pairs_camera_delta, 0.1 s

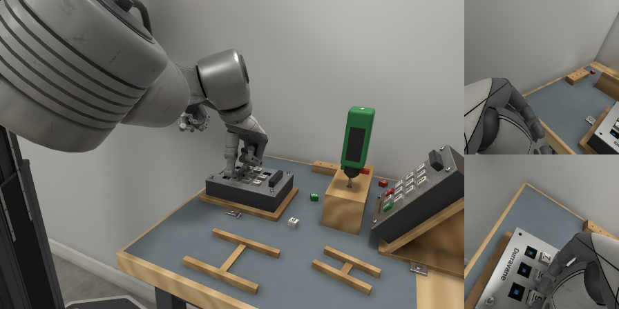R 14 47 677, -13 97 21, 60 -9 79, 3, tips 17 37 123, 19 63 124, 7 48 69, -11 45 62. L -97 -66 853, 32 88 -36, -85 10 -52, 3, tips 17 -36 122, 18 -65 124, 7 -47 81, -11 -44 71. Base. Camera 1230, 1 -93 -36

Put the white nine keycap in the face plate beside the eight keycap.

R: position x=+0 y=+0 z=+0 grip=+1 thumb thumb_x=+0 thumb_y=-1 thumb_z=+0 index index_x=+0 index_y=+1 index_z=+0 middle middle_x=+0 middle_y=+0 middle_z=+0 ring ring_x=+0 ring_y=-1 ring_z=+0 | L: position x=+0 y=+0 z=+0 rotation rx=-0.1 ry=+0.0 rz=+0.0 grip=+1 thumb thumb_x=+0 thumb_y=+1 thumb_z=+0 index index_x=+0 index_y=+0 index_z=+0 middle middle_x=+0 middle_y=+0 middle_z=+0 ring ring_x=+0 ring_y=+0 ring_z=+1 | base forward=+0 left=+0 turn_left=+0.0
